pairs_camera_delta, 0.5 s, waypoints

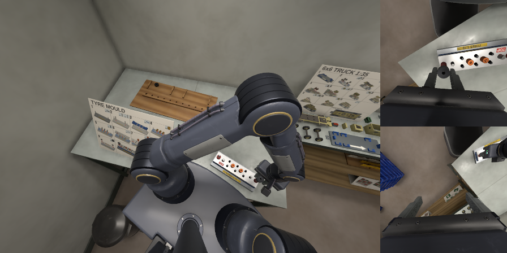R 558 211 362, 1 47 88, -62 -69 37, 110. L 316 234 659, 0 48 88, -67 -65 35, 31. Base. Head 35 61. Camera 1577, 0 -48 -88

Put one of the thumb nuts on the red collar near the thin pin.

R: position x=+0 y=+0 z=+0 rotation rx=+0.0 ry=+0.0 rz=+0.0 | L: position x=-1 y=+3 z=+6 rotation rx=+0.0 ry=+0.1 rz=+0.0 grip=-31 | base forward=+0 left=+0 turn_left=+0.0 | head pan=-0.1 tilt=-0.1
